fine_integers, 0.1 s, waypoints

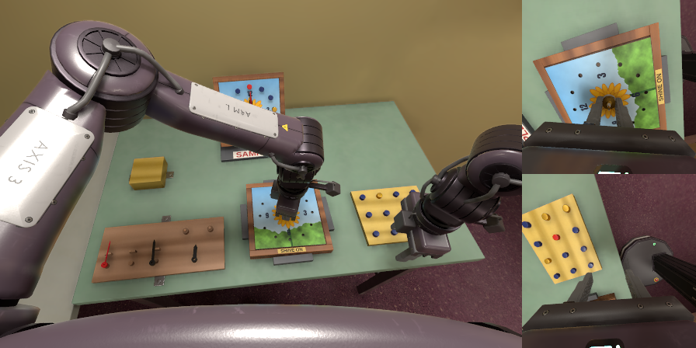R 312 -305 116, 0 0 -100, -99 13 0, 60. L 416 -72 47, 0 0 -100, -96 27 0, 22. Base. Head 0 56. Camera 126 -3 658, 56 0 -83, 0 -100 0
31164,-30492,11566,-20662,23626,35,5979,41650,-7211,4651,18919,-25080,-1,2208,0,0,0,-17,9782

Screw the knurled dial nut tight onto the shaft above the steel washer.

31188,-30467,11562,-20618,23625,31,5979,41643,-7181,4659,18632,-25316,-19,3207,12,3,-5,-7,9784
